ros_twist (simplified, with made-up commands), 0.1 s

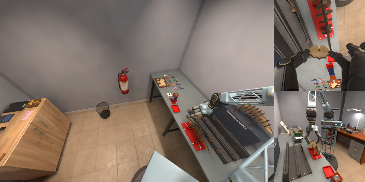R 715 1 197, 9 8 -99, -46 89 3, 58, tips 0 -42 175, 30 95 176, 0 39 178, -30 94 176. Base. Camera 7 248 979, 59 39 -71, 55 -83 0

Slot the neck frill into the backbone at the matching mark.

twist: {linear: {x: -0.101, y: 0.099, z: -0.020}, angular: {x: -0.01, y: -0.08, z: 0.79}}
gripper: {position: 0.043}
thumb: {thumb_x: 0.000, thumb_y: 0.000, thumb_z: 0.000}
index: {index_x: 0.000, index_y: 0.000, index_z: 0.000}
middle: {middle_x: 0.000, middle_y: 0.000, middle_z: 0.000}
ring: {ring_x: 0.000, ring_y: 0.000, ring_z: 0.000}
cmd_vel: {linear: {x: 0.000, y: 0.000}, angular: {z: 0.00}}
